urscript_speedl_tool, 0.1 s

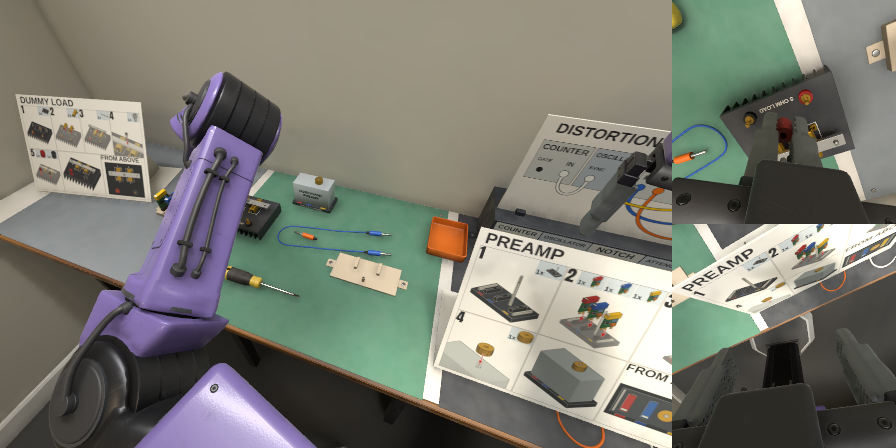R 337 237 202, 0 100 0, 81 0 -59, 94. L -301 505 579, 0 100 0, -58 0 81, 15. Base. Head 36 46. Camera 622, 0 72 70, 100 0 0

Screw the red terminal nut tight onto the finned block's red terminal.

speedl(in_tool([0.000, 0.000, 0.000, 0.00, 0.00, 0.00]), a=5) # right
rq_move(0) # right
speedl(in_tool([-0.003, 0.060, 0.050, 0.01, 0.00, -1.74]), a=5) # left
rq_move(255) # left
set_base([0.000, 0.000, 0.00])
set_head([0.00, 0.00])
